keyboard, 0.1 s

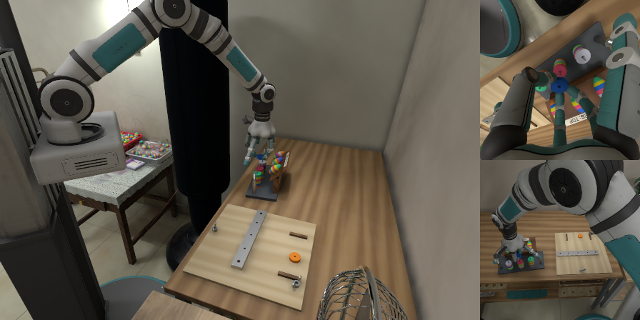R 86 483 972, 0 100 0, 97 0 -25, 27, tips 0 -22 146, 105 -34 136, 12 17 146, -13 17 147, -108 -35 133. Camera 612, 0 46 89, 100 -1 0

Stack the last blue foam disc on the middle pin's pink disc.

> f2 x2 ring 0 0 -1
